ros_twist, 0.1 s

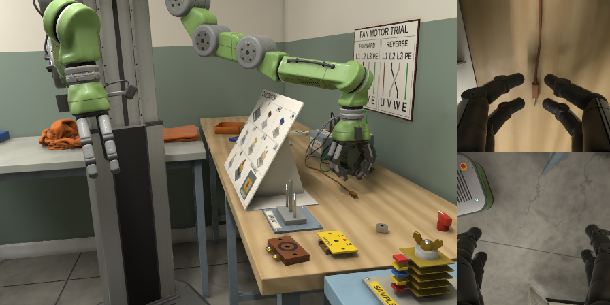R 554 -259 195, 8 6 -100, 98 -20 7, 126, tips 18 -74 147, 18 74 147, -18 74 147, -18 -74 147. L 618 375 59, 0 -1 -100, 43 90 -1, 24, tips 18 20 147, 18 -20 146, -18 -20 146, -18 20 147. Base. Camera 1288 -440 381, -82 52 -24, 55 84 -4

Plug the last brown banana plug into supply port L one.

right_twist: {linear: {x: 0.000, y: 0.000, z: 0.000}, angular: {x: 0.00, y: 0.00, z: 0.00}}
right_gripper: {position: 0.126}
right_thumb: {thumb_x: 0.000, thumb_y: 0.000, thumb_z: 0.000}
right_index: {index_x: 0.000, index_y: 0.000, index_z: 0.000}
right_middle: {middle_x: 0.000, middle_y: 0.000, middle_z: 0.000}
right_ring: {ring_x: 0.000, ring_y: 0.000, ring_z: 0.000}
left_twist: {linear: {x: 0.001, y: 0.005, z: -0.044}, angular: {x: 0.00, y: 0.00, z: 0.00}}
left_gripper: {position: 0.024}
left_thumb: {thumb_x: 0.000, thumb_y: 0.000, thumb_z: 0.000}
left_index: {index_x: 0.000, index_y: 0.000, index_z: 0.000}
left_middle: {middle_x: 0.000, middle_y: 0.000, middle_z: 0.000}
left_ring: {ring_x: 0.000, ring_y: 0.000, ring_z: 0.000}
cmd_vel: {linear: {x: 0.000, y: 0.000}, angular: {z: 0.00}}
